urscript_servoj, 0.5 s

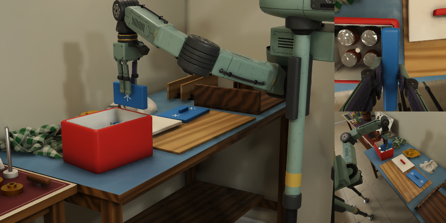R joints -85 107 73 93 -109 -105 -16, 634 284 219, 0 -1 -100, 4 -100 1, 24. Torso joints 608. Base. Camera -694 1450 596, 68 -69 -25, -71 -70 -2
servoj([-1.4770, 1.8719, 1.2811, 1.6310, -1.9093, -1.8307, -0.2824])
rq_move(205)
set_torso([0.608])
set_base([0.000, 0.000, 0.0000])

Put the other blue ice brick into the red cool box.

servoj([-1.4658, 1.8509, 1.3359, 1.2984, -1.7863, -1.8648, 0.0757])
rq_move(217)
set_base([0.000, 0.000, 0.0001])
